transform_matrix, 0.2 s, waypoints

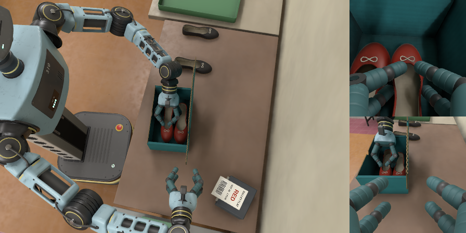R 592 -247 222, 0 87 -50, 100 0 0, 46, tips 19 -31 131, 19 31 131, -19 31 131, -19 -31 131. L 497 -10 48, -4 -71 -70, -100 0 5, 8, tips 19 15 127, 19 -9 126, -19 -25 130, -19 25 130. Base. Camera 610 -378 1158, -7 33 -94, 100 9 -4
right matrix: -0.002 1.000 0.001 0.592 0.500 0.000 0.866 -0.247 0.866 0.002 -0.500 0.222; gripper: 0.046; thumb: 0.019 -0.031 0.131; index: 0.019 0.031 0.131; middle: -0.019 0.031 0.131; ring: -0.019 -0.031 0.131
left matrix: 0.038 -0.999 -0.036 0.497 -0.703 -0.002 -0.712 -0.010 0.711 0.052 -0.702 0.048; gripper: 0.008; thumb: 0.019 0.015 0.127; index: 0.019 -0.009 0.126; middle: -0.019 -0.025 0.130; ring: -0.019 0.025 0.130
base: 0.000 0.000 0.000

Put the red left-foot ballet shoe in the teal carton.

right matrix: -0.003 1.000 0.001 0.592 0.499 0.001 0.867 -0.247 0.867 0.003 -0.499 0.222
left matrix: 0.039 -0.999 -0.034 0.497 -0.704 -0.003 -0.711 -0.010 0.710 0.052 -0.703 0.045; gripper: 0.007; thumb: 0.019 0.015 0.128; index: 0.019 -0.008 0.125; middle: -0.019 -0.007 0.124; ring: -0.019 0.008 0.125
